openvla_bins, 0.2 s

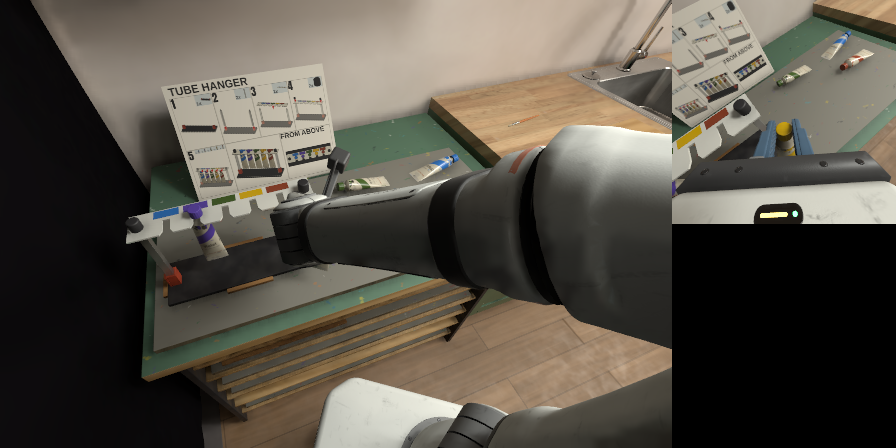R -10 -28 570, 10 -16 98, 96 26 -6, 22. Base. Head 14 49. Camera 624, 0 -66 -75

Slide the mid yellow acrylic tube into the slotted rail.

89 134 118 151 105 89 2 128 128 128 128 128
